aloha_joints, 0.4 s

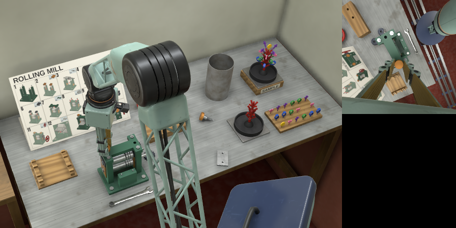R joints 90 18 119 0 43 127, 33 -599 194, 0 0 -100, 60 80 0, 33. Torso joints 33. Base. Camera 411 469 1611, -34 -58 -74, -88 47 4
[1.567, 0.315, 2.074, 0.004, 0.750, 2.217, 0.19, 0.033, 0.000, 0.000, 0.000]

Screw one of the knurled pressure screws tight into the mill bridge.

[1.566, 0.314, 2.071, 0.002, 0.755, 2.766, 0.14, 0.033, 0.000, 0.000, 0.000]
